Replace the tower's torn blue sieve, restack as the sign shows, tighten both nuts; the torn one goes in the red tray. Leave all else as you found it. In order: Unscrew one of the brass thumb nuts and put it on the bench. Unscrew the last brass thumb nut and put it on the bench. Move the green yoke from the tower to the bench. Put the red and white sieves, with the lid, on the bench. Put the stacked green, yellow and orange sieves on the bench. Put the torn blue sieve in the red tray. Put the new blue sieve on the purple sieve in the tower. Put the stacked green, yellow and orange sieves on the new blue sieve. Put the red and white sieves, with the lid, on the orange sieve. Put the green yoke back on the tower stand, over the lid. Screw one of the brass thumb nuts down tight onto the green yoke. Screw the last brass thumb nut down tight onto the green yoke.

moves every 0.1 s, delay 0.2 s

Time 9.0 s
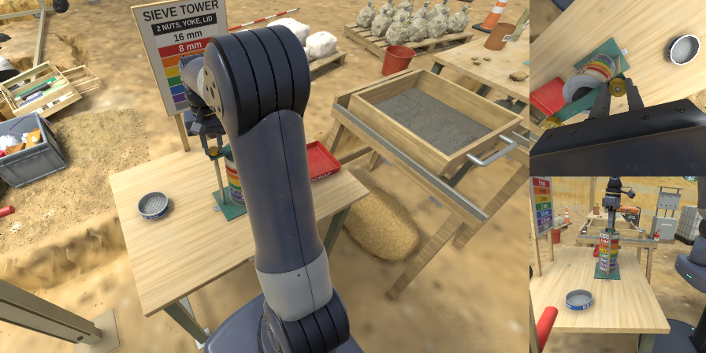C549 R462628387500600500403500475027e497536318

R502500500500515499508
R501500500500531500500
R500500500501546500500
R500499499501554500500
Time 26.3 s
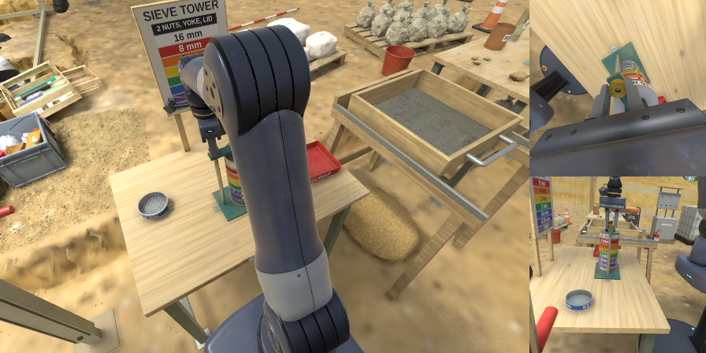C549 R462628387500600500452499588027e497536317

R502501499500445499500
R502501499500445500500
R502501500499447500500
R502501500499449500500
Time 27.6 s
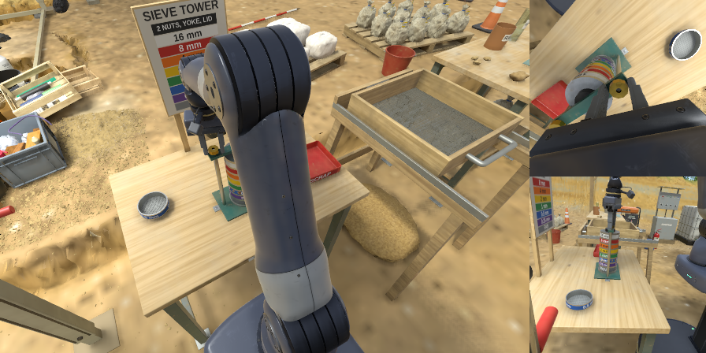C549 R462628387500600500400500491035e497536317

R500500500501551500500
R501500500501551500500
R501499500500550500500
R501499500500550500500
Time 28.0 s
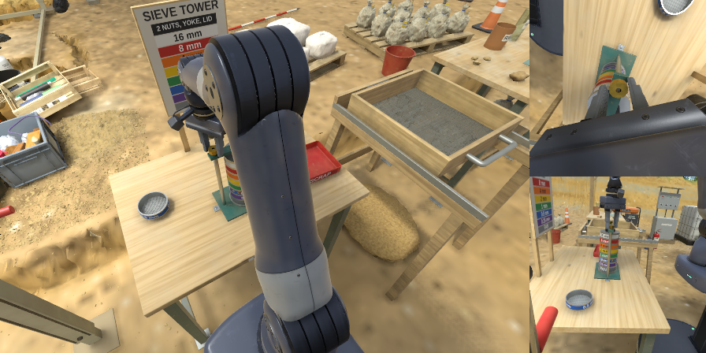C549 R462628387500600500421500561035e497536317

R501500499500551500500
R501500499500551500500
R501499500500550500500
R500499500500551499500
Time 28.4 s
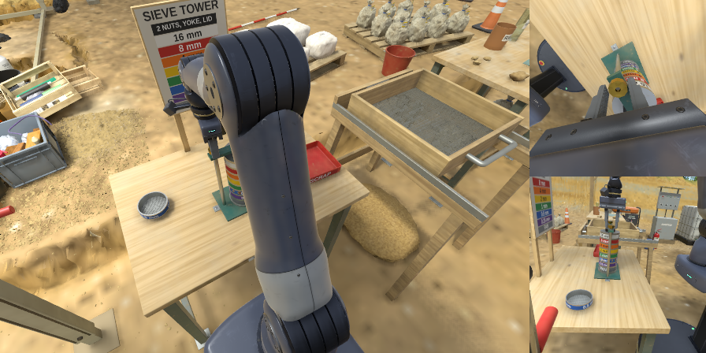C549 R462628387500600500484500599035e497536318

R500499499501551499500
R500500499501550500500
R501500499500551500500
R501500500500551500500
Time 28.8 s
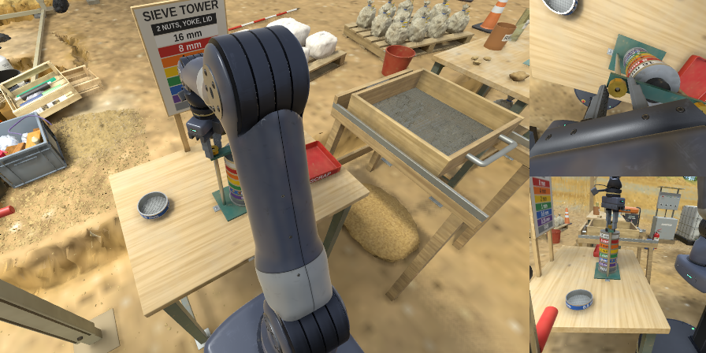C549 R462628387500600500558500582035e497536317

R501499500501550500500
R501499499501550500500
R501499499500550500500
R501499500500550500500
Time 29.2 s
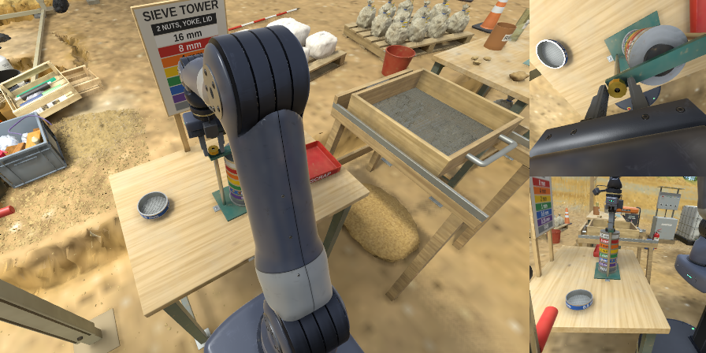C549 R462628387500600500598500519035e497536317

R501500500500550500500
R500500499500550500500
R500499499501551500500
R501499500501550500500
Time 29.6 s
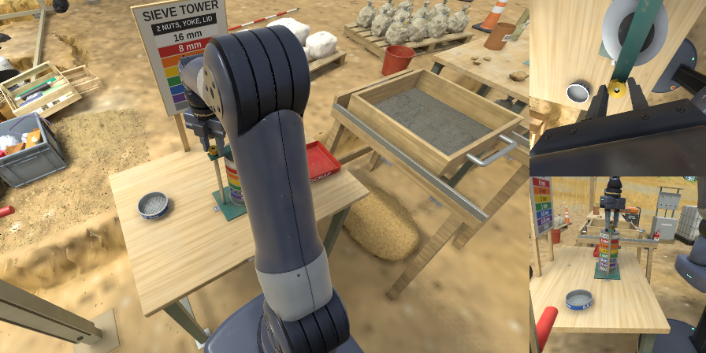C549 R462628387500600500583500445035e497536318

R501500500500547500465
R501500499500523500500
R501499499500499500500
R501497499500486500500
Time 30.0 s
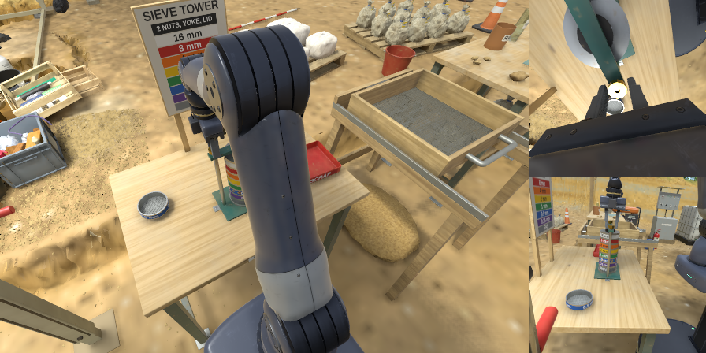C549 R462628387500600500529500404029e497536318

R501496499500480500500
R501496499500467500500
R501496498500456500500
R501496498500451500500
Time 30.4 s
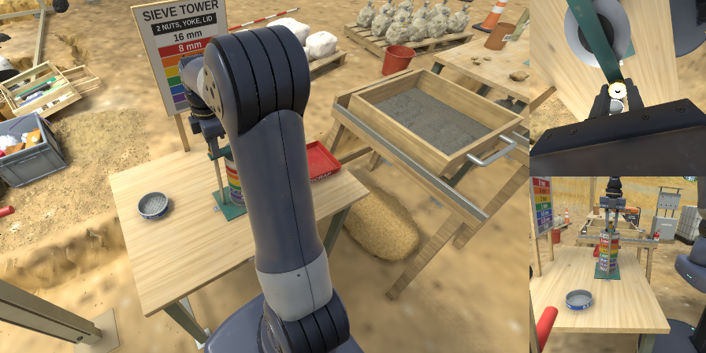C549 R462628387500600500551500414027e497536317

R501496498499451500500
R501496498499449500500
R501496498499449500500
R502496498499451500500
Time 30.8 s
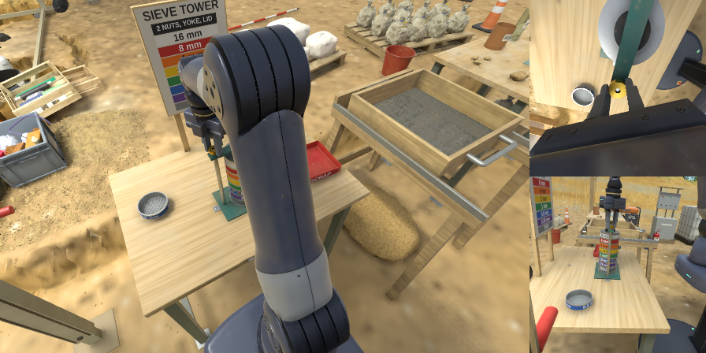C549 R462628387500600500596500471027e497536317

R502496498499450500500
R502496498499450500500
R502496498499450500500
R502496498499449500500
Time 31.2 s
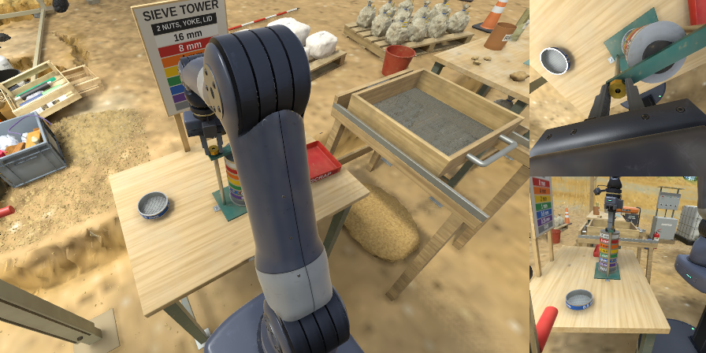C549 R462628387500600501589500545027e497536317

R502496498499449500500
R502496498499450500500
R502496498499450499500
R503496499500450499500
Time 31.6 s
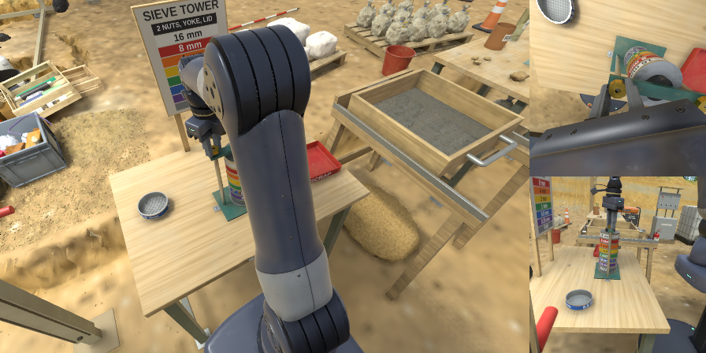C549 R462628387500600500533500594027e497536317

R503496499500450500500
R503496499499450500500
R502496499499450500500
R502496499500450500500
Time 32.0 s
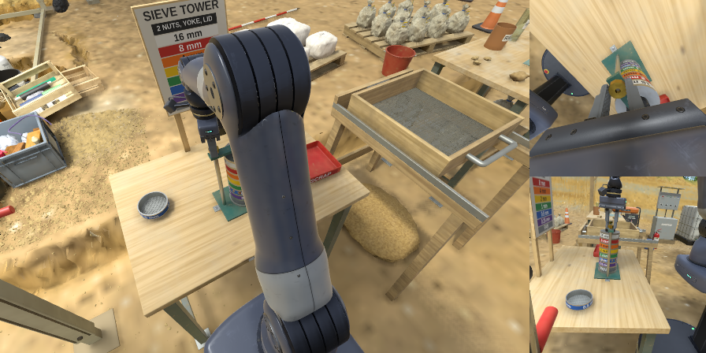C549 R462628387500600500459500591027e497536317

R502496499500451500500
R502497499499450500500
R502499500499453500500
R501500500500470500500
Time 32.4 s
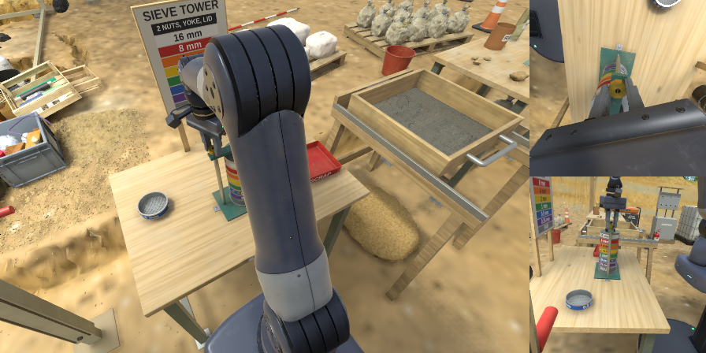C549 R462627387500600500408500538027e497536317

hold
hold
hold
R501491499500502500500
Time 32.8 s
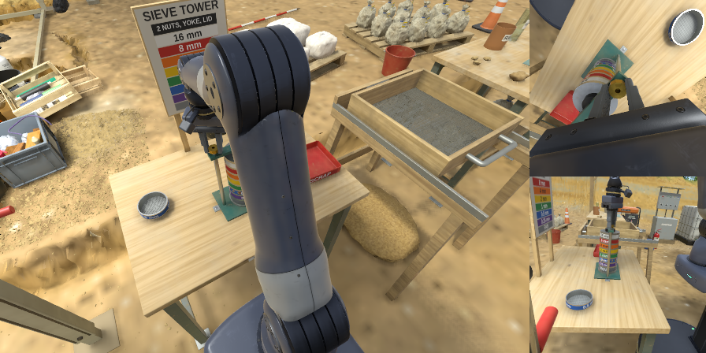C549 R462628387500600500400500503027e497536317

R500484497500505500500
R493486486500512500500
R485495474500519500500
R483515470500523500500
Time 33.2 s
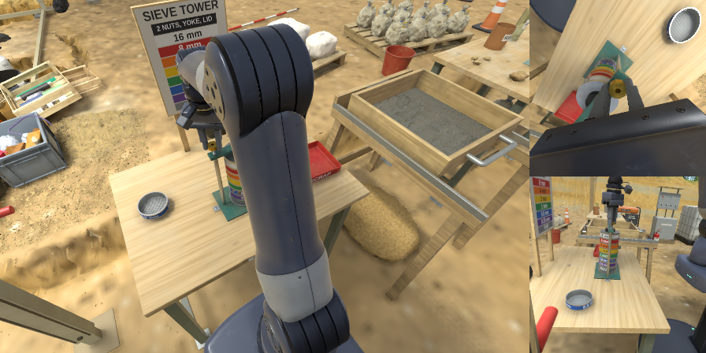C549 R461623385500600500401500513027e498535314

R484534472500526500500
R486544475500527500500
R487545476500526500500
R487546476500526500500
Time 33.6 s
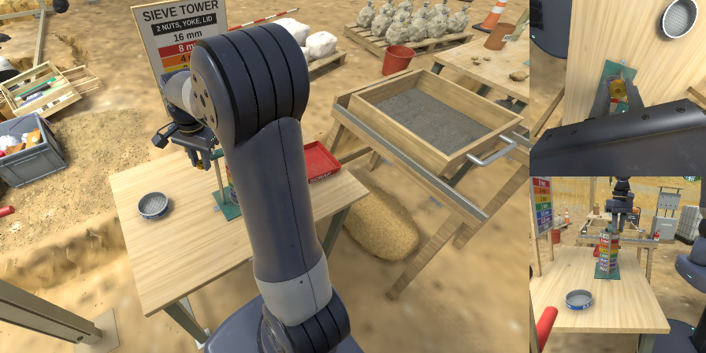C549 R454635373500600500413500548027e494535312

R487546477500526500500
R488546477500527500500
R488546478501527500500
R487545478501526501500
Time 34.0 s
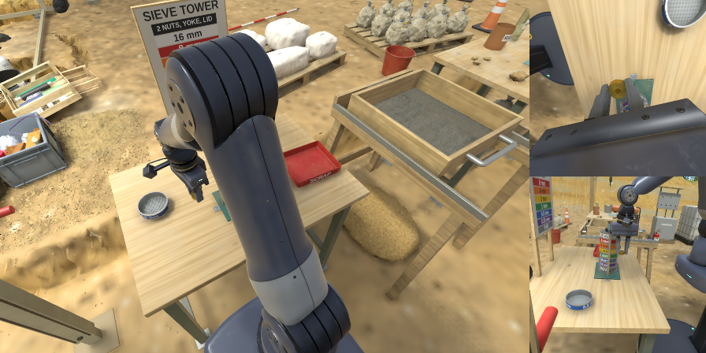C549 R448657362501600499439501579027e486539316

R487545477500526501500
R488546477500526500500
R488545478500525500500
R491540483500519500500
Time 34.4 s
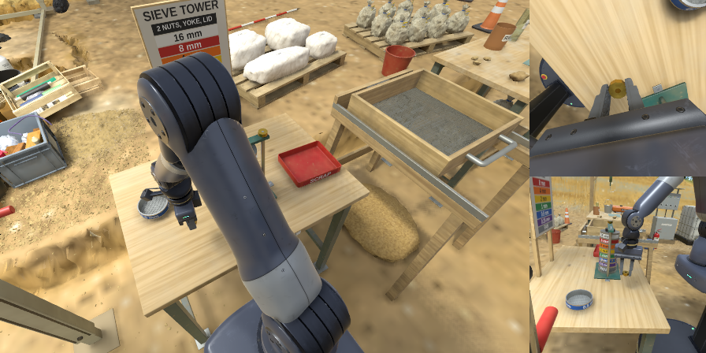C549 R442677353501600500474500597027e474547321

R495533490500512501500
R498523496500506501500
R500513499
R501505500
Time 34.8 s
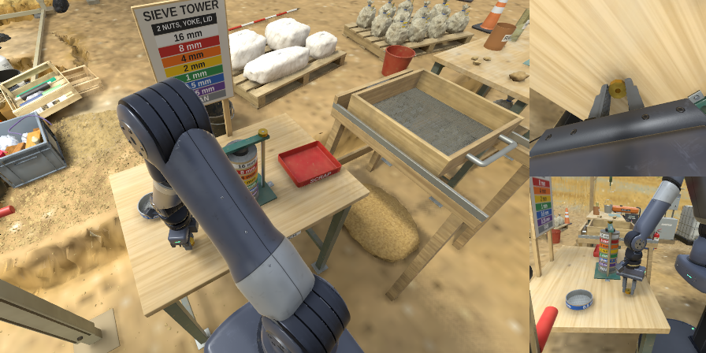C549 R439693347500600500494500600027e465557325

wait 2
R501501499
hold
R501502499
hold
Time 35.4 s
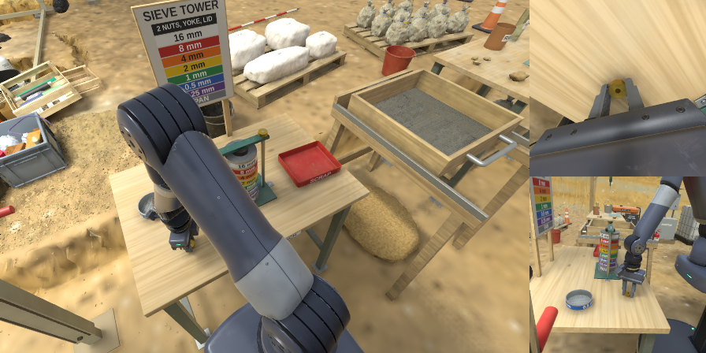C549 R439694348500600500494500600027e464558326

hold
R501502499500500500519
hold
R501501500
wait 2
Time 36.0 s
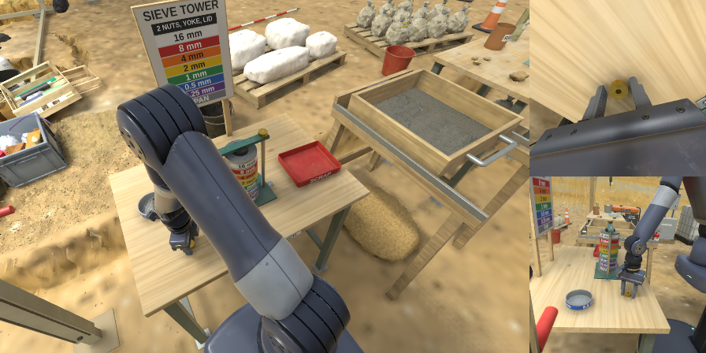C549 R439695347500600500495500600046e464558326

R501499500
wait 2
R503483501500508500500
R507468502500517500500
R516462504500525500500
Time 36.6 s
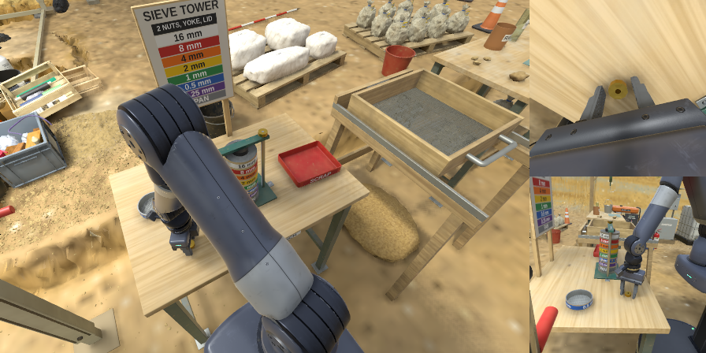C549 R439692348500600500499500600046e466556325

R524464507500530500500
R527464509500532500500
R527465508500532499500
R526465509500532499500
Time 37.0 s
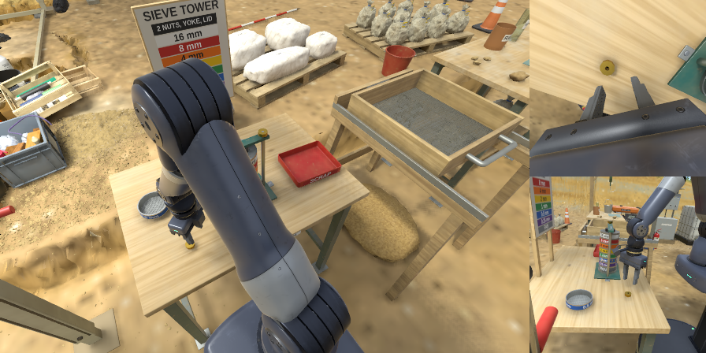C549 R448675351500600500542500591046e478544319

R527463511500533500504
R525464513500533500500
R523465513500532499500
R521465516500532499500
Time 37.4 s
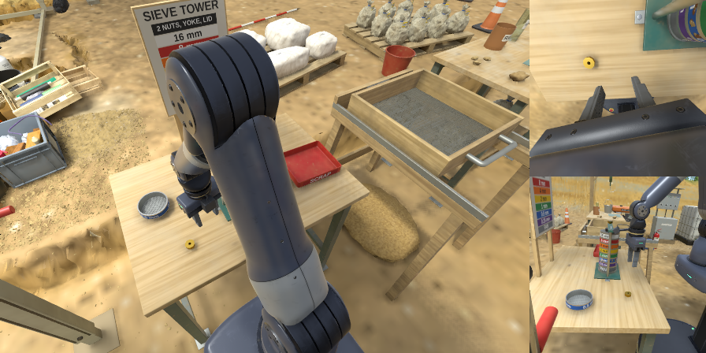C549 R459660356500600500580500560050e491536313

R520464518500533500500
R518464520500533500500
R517465522500532499500
R517465524501533499500
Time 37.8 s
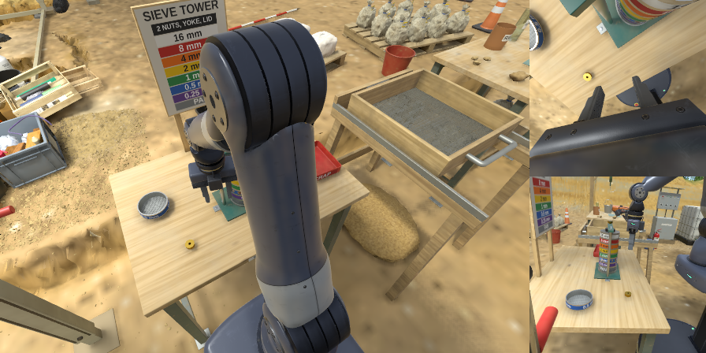C549 R468644363500600500599500514050e500531307

R517468524501532500500
R517472525500532500500
R519475528500533500500
R520481530500533499500
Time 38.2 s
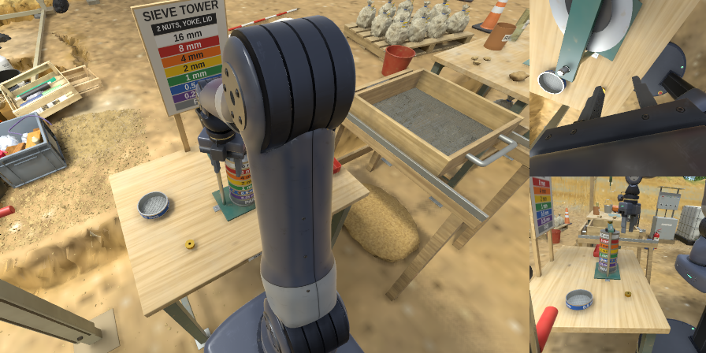C549 R475629375500600500593500464050e505530306

R521485531500532499500
R522490533500532500500
R524493535501533500500
R525497537501533500500
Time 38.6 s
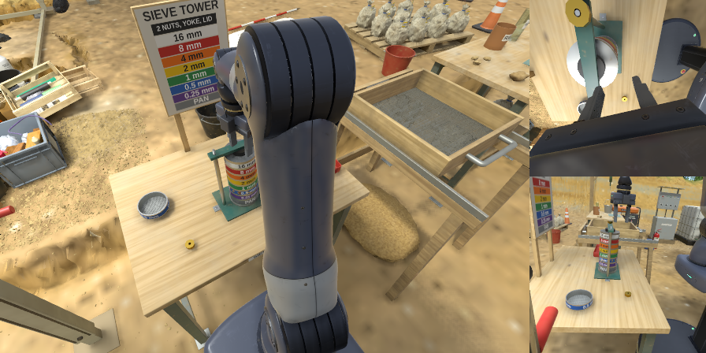C549 R484622388500600499565500424050e506533313

R524499536500531500500
R522500531500527499500
R517500524501521499500
R509499512501512500500
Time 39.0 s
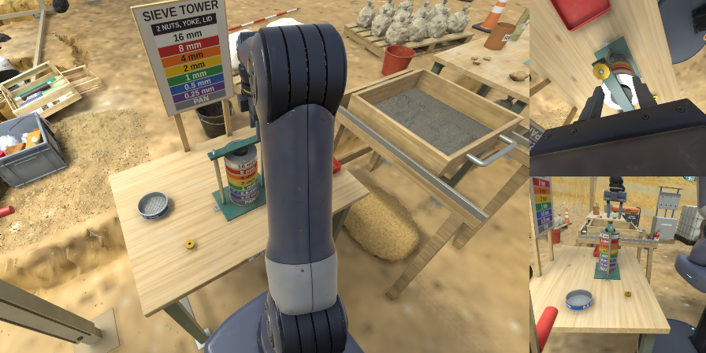C549 R494622404500600499524499403050e508538324

R503499503
hold
hold
hold
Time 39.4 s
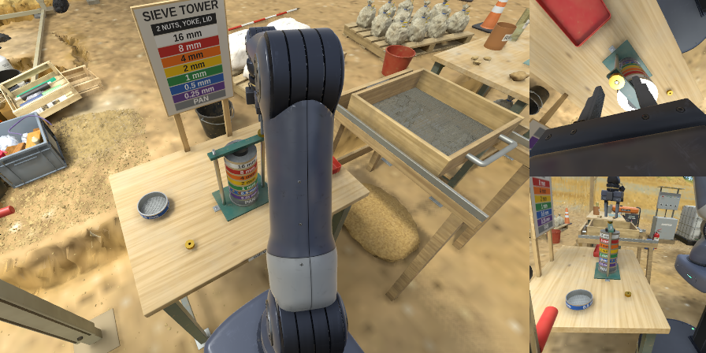C549 R497622407500600500513500401050e509540327

hold
R499499498
hold
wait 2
R500509501500500500490
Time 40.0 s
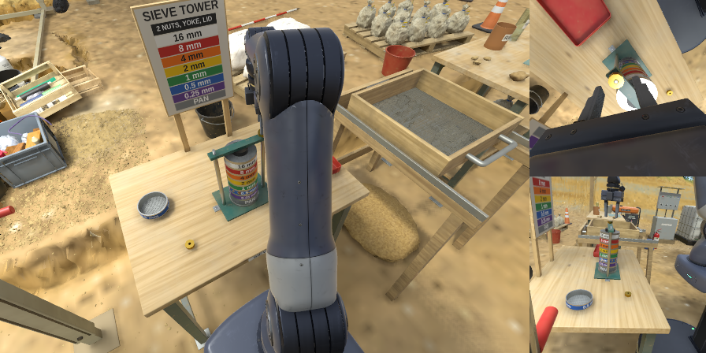C549 R496622407500600500513500401050e509539327

R500517501
R500516501
R500510500
R500504499
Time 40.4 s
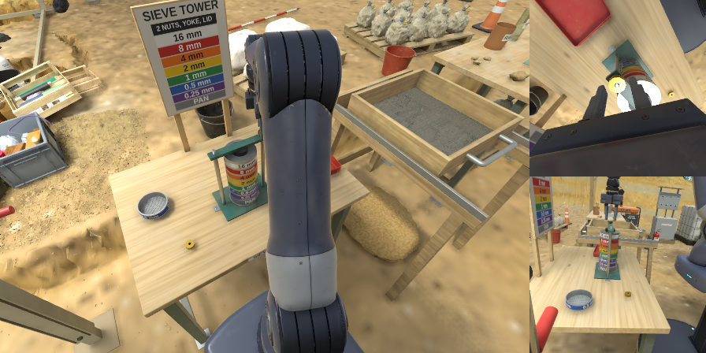C549 R496627408500600500513500401040e508541329

hold
hold
R501500499500500500460
hold
hold
